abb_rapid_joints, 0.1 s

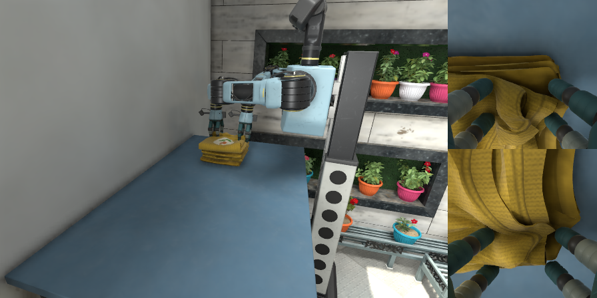R joints 95 50 -109 136 -101 74 -11, 320 -125 79, 3 6 -100, 14 -99 -6, 54, tips 19 -33 130, 19 37 131, -19 30 131, -19 -31 131. L joints 85 -12 -96 55 -90 86 -15, 465 -107 80, -4 5 -100, 14 -99 -6, 49, tips 18 31 131, 19 -34 130, -19 -35 130, -19 30 131. Torso joints 656. Base. Camera 3 981 459, 33 -87 -36, -93 -37 2
T_ROB_R: MoveAbsJ [95.2,50.1,-109.5,136.4,-100.6,73.6,-10.8], vmax, fine, tool0;
T_ROB_R: g_MoveTo 53.6;
T_ROB_R: Set_thumb [18.7,-32.6,130.2];
T_ROB_R: Set_index [18.6,37.2,130.8];
T_ROB_R: Set_middle [-18.6,30.0,131.0];
T_ROB_R: Set_ring [-18.6,-30.9,130.7];
T_ROB_L: MoveAbsJ [85.1,-12.1,-96.3,55.1,-89.8,86.4,-14.6], vmax, fine, tool0;
T_ROB_L: g_MoveTo 48.8;
T_ROB_L: Set_thumb [18.4,31.0,131.1];
T_ROB_L: Set_index [18.6,-34.0,130.4];
T_ROB_L: Set_middle [-18.6,-34.9,130.3];
T_ROB_L: Set_ring [-18.6,30.0,131.2];
Set_torso [656.0];
Set_base [0.0,0.0,0.0];

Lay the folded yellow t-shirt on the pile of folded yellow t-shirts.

T_ROB_R: MoveAbsJ [95.2,50.4,-109.7,136.2,-100.5,73.7,-11.4], vmax, fine, tool0;
T_ROB_R: g_MoveTo 59.9;
T_ROB_R: Set_thumb [18.7,-39.5,130.7];
T_ROB_R: Set_index [18.6,35.4,130.8];
T_ROB_R: Set_middle [-18.6,33.4,131.0];
T_ROB_R: Set_ring [-18.6,-33.9,130.7];
T_ROB_L: MoveAbsJ [84.7,-12.4,-96.4,54.4,-89.9,85.9,-14.9], vmax, fine, tool0;
T_ROB_L: g_MoveTo 52.8;
T_ROB_L: Set_thumb [18.4,31.9,131.1];
T_ROB_L: Set_index [18.6,-36.2,130.6];
T_ROB_L: Set_middle [-18.6,-40.1,131.3];
T_ROB_L: Set_ring [-18.6,32.7,131.2];
